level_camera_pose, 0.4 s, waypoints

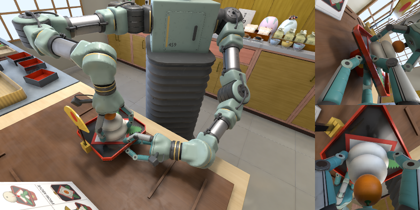R -136 409 377, 1 100 0, 33 0 94, 97, tips 0 -59 146, 50 29 146, -46 27 146. L -80 439 327, -97 13 22, -12 -99 4, 0, tips 0 11 145, 5 -5 145, -5 -5 146. Base. Camera 515, 3 63 78, 100 -5 0
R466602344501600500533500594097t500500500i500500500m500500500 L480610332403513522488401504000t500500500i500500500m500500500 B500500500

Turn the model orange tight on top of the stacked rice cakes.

R465602344501600500534500594103t500496500i504502500m498501500 L480610332403513522488401504039t500472481i468521467m534522465 B500501500
